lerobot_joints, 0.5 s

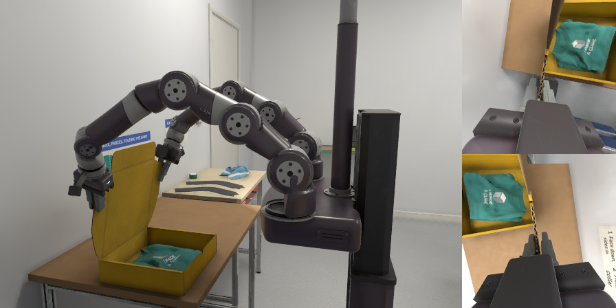R joints 9 47 4 73 -145 -49 56, 618 -179 265, 25 40 -88, 96 1 28, 14. L joints 10 47 3 75 -145 -49 55, 615 189 267, 26 -39 -88, -96 -1 -28, 13. Torso joints 764. Base. Camera -45 1015 580, 29 -94 -16, -96 -29 0
{"right_j1.pos": 9.0, "right_j2.pos": 47.3, "right_j3.pos": 3.7, "right_j4.pos": 73.2, "right_j5.pos": -145.2, "right_j6.pos": -49.4, "right_j7.pos": 55.7, "right_grip.pos": 14, "left_j1.pos": 10.1, "left_j2.pos": 47.1, "left_j3.pos": 2.6, "left_j4.pos": 75.2, "left_j5.pos": -145.0, "left_j6.pos": -48.8, "left_j7.pos": 55.0, "left_grip.pos": 14, "t1.pos": 764.2, "forward.pos": 0.0, "left.pos": 0.0, "turn_left.pos": 0.0}

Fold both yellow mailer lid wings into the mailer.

{"right_j1.pos": 7.5, "right_j2.pos": 46.8, "right_j3.pos": 3.0, "right_j4.pos": 73.3, "right_j5.pos": -150.4, "right_j6.pos": -48.7, "right_j7.pos": 61.3, "right_grip.pos": 14, "left_j1.pos": 8.8, "left_j2.pos": 46.8, "left_j3.pos": 1.8, "left_j4.pos": 74.8, "left_j5.pos": -149.9, "left_j6.pos": -48.7, "left_j7.pos": 60.3, "left_grip.pos": 14, "t1.pos": 764.2, "forward.pos": -0.2, "left.pos": 0.0, "turn_left.pos": 0.0}
